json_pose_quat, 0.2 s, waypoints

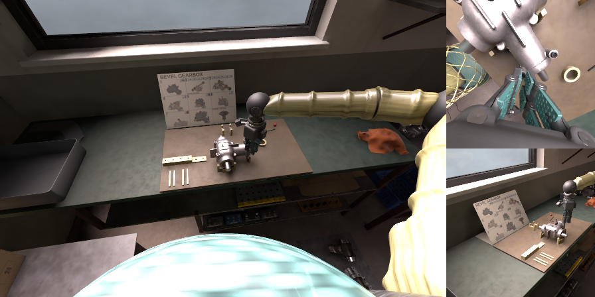R 661 -146 123, 0 0 -100, 71 -71 0, 9. Base. Head -2 49. Camera 128 -3 734, 66 -2 -75, -3 -100 0
{"arm": {"position": [0.661, -0.146, 0.123], "rotation": [0.001, 0.923, 0.384, -0.001], "gripper": 0.009}, "base": [0.000, 0.000, 0.000], "head": [-0.031, 0.851]}

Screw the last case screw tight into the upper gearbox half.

{"arm": {"rotation": [0.001, 0.923, 0.385, -0.001], "gripper": 0.024}}
